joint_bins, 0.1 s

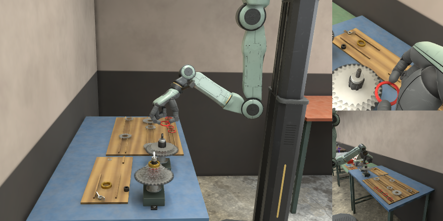R joints 0 -12 134 24 -90 -10, 428 115 190, -10 23 -97, 93 37 -1, 23, tips 22 27 129, 22 85 130, 8 54 78, -14 51 69. Torso joints 752. Base. Camera 297 1452 678, 9 -95 -30, -99 -10 2

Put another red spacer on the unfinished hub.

114 130 125 122 132 137 17 128 128 128 128 128 128 128 128 128 128 128 128 128 128 128 128
